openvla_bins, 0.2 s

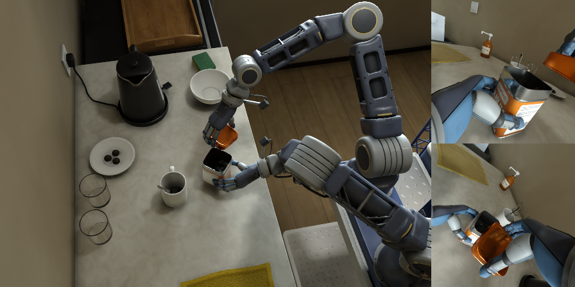R 20 -27 1236, 0 54 84, -70 60 -38, 78, tips 12 -7 104, 18 83 105, 3 84 106, -10 83 102. L 21 88 1287, -84 -17 52, 46 -74 49, 68, tips 13 0 104, 18 -81 105, 4 -81 105, -10 -80 102. Camera 1178, 1 -55 -84

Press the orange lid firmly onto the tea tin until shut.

123 146 116 128 114 106 199 128 128 128 128 128 128 128 128 128 128 128 128 128 128 128 128 128 128 168 128 128 128 128 128 128 128 128 128 128 128 128
